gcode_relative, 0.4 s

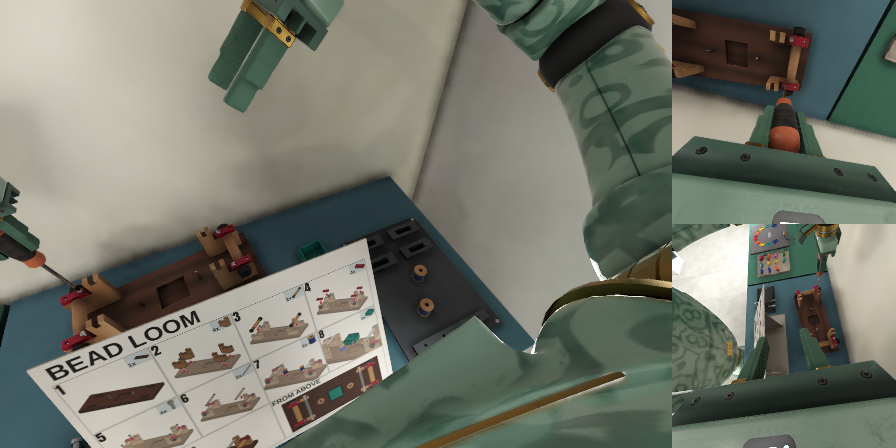R 414 -100 468, 0 71 -70, 100 0 0, 44. L 587 253 232, 2 0 -100, 5 100 0, 29. Base. Head -31 50. Camera 105 -39 608, 55 -32 -77, -51 -86 0

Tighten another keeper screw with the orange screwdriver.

T2 G91 G1 X0.2 Y-0.1 Z0.9 A0.4 B0.0 C-31.3 S18.7
